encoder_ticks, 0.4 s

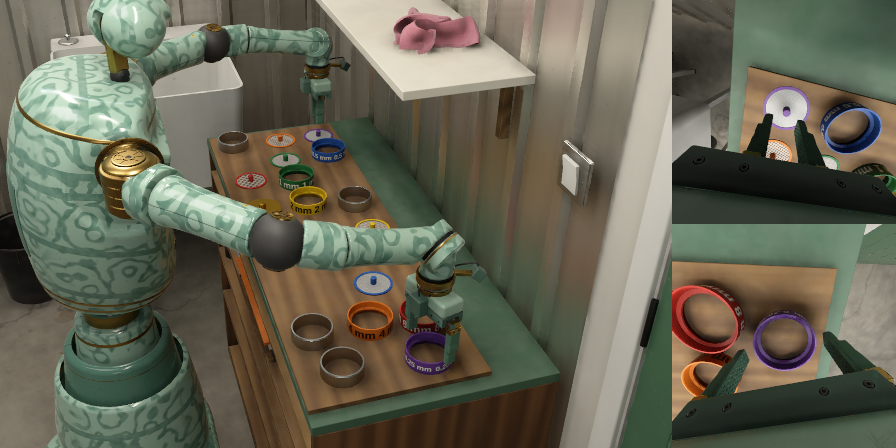R joints 101 54 -108 63 124 -90 19, 571 -471 58, -1 -1 -100, 27 -96 1, 104. L joints 99 43 -102 42 128 -96 28, 614 474 73, -1 0 -100, 2 -100 0, 31. Torso joints 266. Base. Camera 76 -1545 1076, 23 80 -55, 96 -28 0
3199,2662,825,2764,3462,1022,2267,104,3169,2539,883,2523,3509,951,2368,31,266,0,0,2048

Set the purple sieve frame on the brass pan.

3164,2652,830,2747,3446,1057,2248,78,3169,2538,883,2523,3509,951,2368,31,266,0,0,2048
